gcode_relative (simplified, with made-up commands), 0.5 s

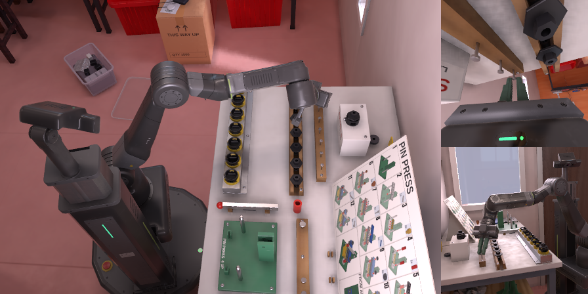R 143 -716 59, 56 -43 -71, 61 79 0, 9. Base. Camera -758 -384 1155, 57 1 -82, -13 -99 -11

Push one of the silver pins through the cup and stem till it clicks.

G91 G1 X1.0 Y2.6 Z31.4 A0.7 B0.4 C1.0 S0.3
